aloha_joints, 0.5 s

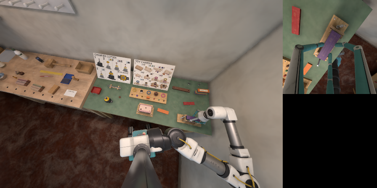R joints 96 135 -89 129 -91 94 13, 140 -512 966, 1 -1 -100, -94 34 -2, 42, tips 0 -30 200, 22 14 199, -22 14 199. Torso joints 359. Base. Head -8 66. Camera 59 -19 1861, 41 -5 -91, -13 -99 -1
[1.681, 2.360, -1.552, 2.246, -1.582, 1.645, 0.231, 0.24, 0.000, -0.030, 0.200, 0.022, 0.014, 0.199, -0.022, 0.014, 0.199, 0.359, 0.000, 0.000, 0.000, -0.134, 1.145]

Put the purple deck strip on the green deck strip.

[1.685, 2.369, -1.583, 2.241, -1.594, 1.615, 0.216, 0.15, 0.000, -0.020, 0.197, 0.020, 0.007, 0.198, -0.019, 0.007, 0.198, 0.359, 0.000, 0.000, 0.000, -0.135, 1.145]
